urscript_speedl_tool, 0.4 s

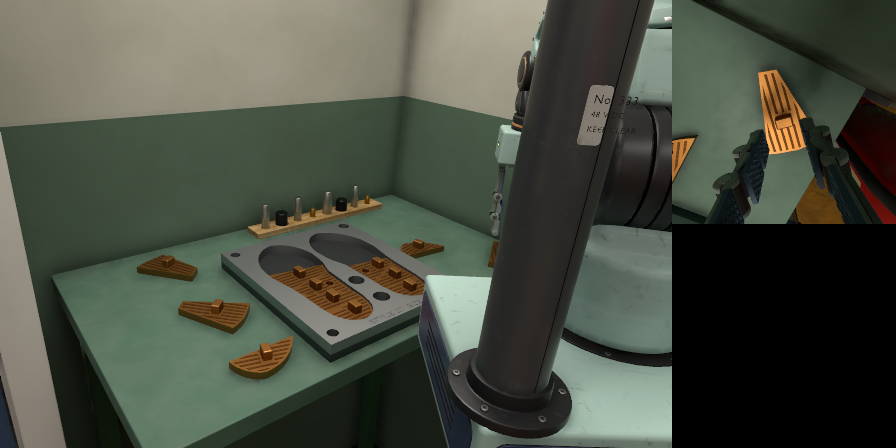R 350 358 876, 0 100 0, 98 0 -19, 36. Base. Camera 1284, 2 39 92, 100 -5 0

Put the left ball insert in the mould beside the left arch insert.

speedl(in_tool([0.002, 0.003, 0.032, 0.00, 0.00, 0.01]), a=5)
rq_move(189)
set_base([0.000, 0.000, 0.000])
